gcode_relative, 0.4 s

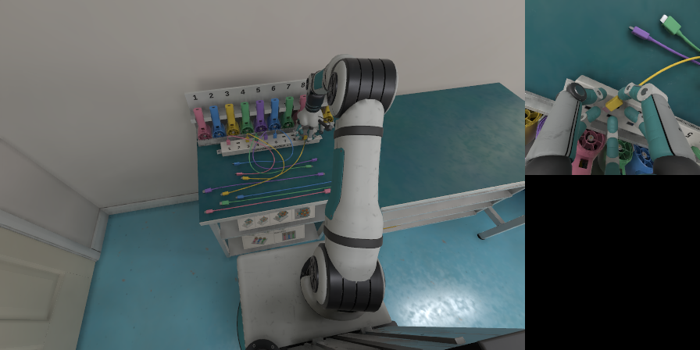R 665 -138 48, 0 0 -100, 45 89 0, 40, tips 0 -28 147, 27 -9 147, 16 23 146, -16 22 147, -26 -9 147. Base. Head -10 56. Camera 14 174 756, 55 -10 -83, -17 -99 0

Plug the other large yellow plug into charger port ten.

G91 G1 X0.0 Y0.3 Z-6.0 A0.0 B0.0 C0.0 S27.5
M100 (thumb) 0.0 6.5 -0.2
M100 (index) -5.2 2.3 -0.1
M100 (middle) -4.5 -5.7 -0.2
M100 (ring) 3.9 -5.4 -0.2
M100 (little) 7.3 3.1 -0.3
